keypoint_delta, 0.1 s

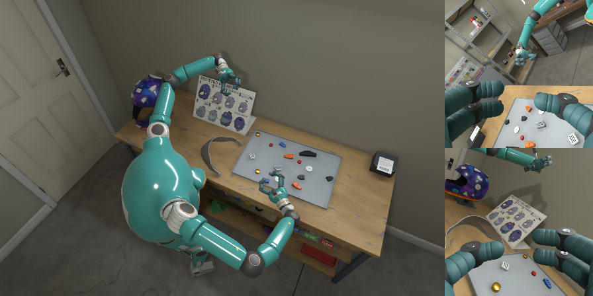R 164 1141 715, -38 -7 92, 81 -51 29, 28, tips 0 -23 129, 12 21 131, -12 22 131. L 11 952 1121, 31 23 -92, -71 71 -6, 30, tips 0 24 130, 12 -23 131, -12 -23 131. Base. Camera 2211, -4 79 62, 100 5 0

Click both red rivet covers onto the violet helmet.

R499499500496503499503498502t500500500i500500500m500500500 L498500500497502501504496501t500500500i500500500m500501500 B519475483
